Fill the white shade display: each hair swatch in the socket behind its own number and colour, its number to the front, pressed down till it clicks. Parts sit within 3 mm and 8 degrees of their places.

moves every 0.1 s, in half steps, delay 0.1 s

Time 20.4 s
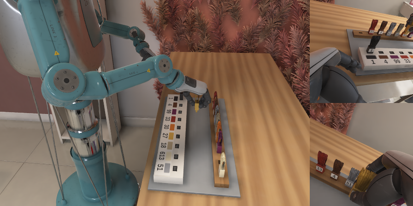C532 R531622439514594532598492482009t515536624i520559625m504560624e439569385 L490629514476560424404473509096t515512623i521394624m504394625e415582587

R446516436500500502500
R441532461
R443544483
R461544495
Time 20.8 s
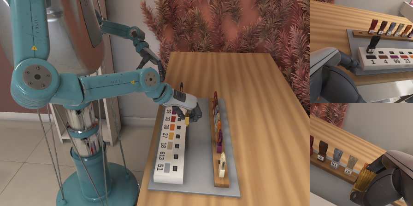C532 R520627427513594532598492482009t515536624i520559625m504560624e428565379 L490629514476560424404473509096t515512623i521394624m504394625e415582587

R482536500
R496522500
hold
hold
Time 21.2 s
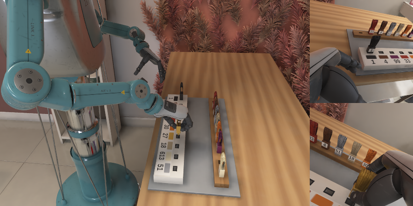C532 R516634427513594532598492482009t515536624i520559625m504560624e426567381 L490629514476560424404473509096t515512623i521394624m504394625e415582587

hold
R498504502500502500500
R496508502500504498500
R496514500
R498518500
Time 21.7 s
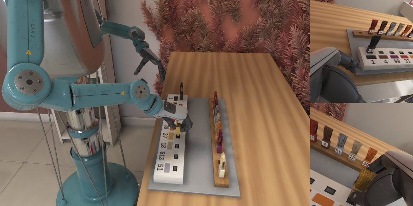C532 R515635428514594532598492481009t515536624i520559625m504560624e425569382 L490629514476560424404473509096t515512623i521394624m504394625e415582587

R500522502
R500524500
R500524500
R498522500
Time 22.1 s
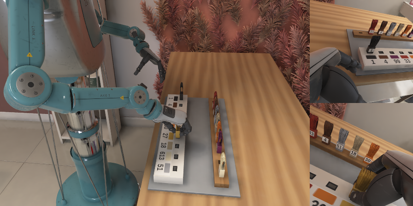C532 R516639428515593532598491481009t515536624i520559625m504560624e425571384 L490629514476560424404473509096t515512623i521394624m504394625e415582587

R498522498
R498518498
R498506500
R498494500
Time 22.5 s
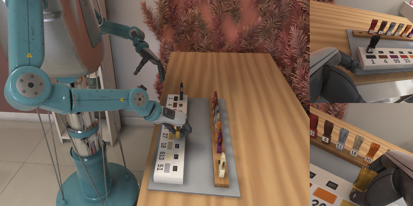C532 R516639428515593532598491481008t516536624i520559625m504560624e425571384 L490629514476560424404474509096t515512623i521394624m504394625e415582587

R498492500
hold
hold
R500498500t502515494i500489496m500495498
